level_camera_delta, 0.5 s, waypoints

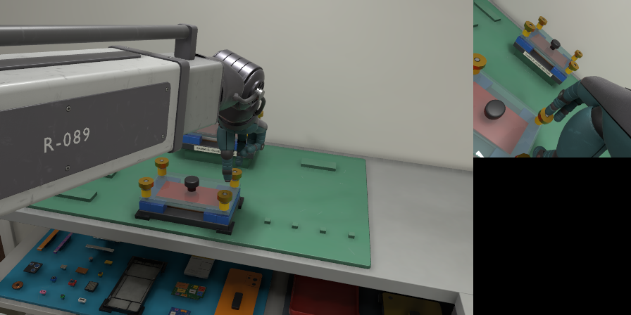R 13 420 747, -1 100 -1, 19 1 98, 44, tips 15 18 122, 24 77 123, 6 78 123, -8 31 78, -18 32 70. Base. Camera 536, 3 47 88, 100 -5 0

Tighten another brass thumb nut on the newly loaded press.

R505504520501402501501t500500500i499501500m500500500r500500500l500500501 B500500500
